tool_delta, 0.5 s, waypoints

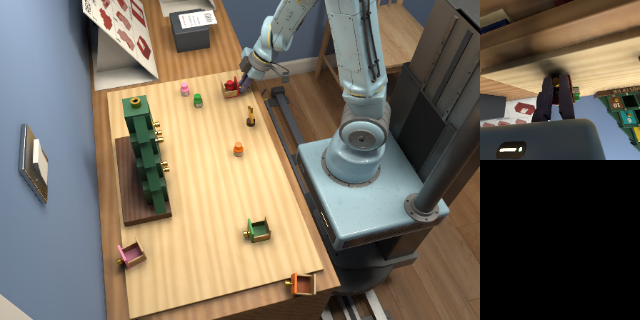R 10 842 912, -46 88 -11, 21 -1 -98, 11. Camera 1678, 0 79 61, 100 0 0

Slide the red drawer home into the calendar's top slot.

R355609451500500500489
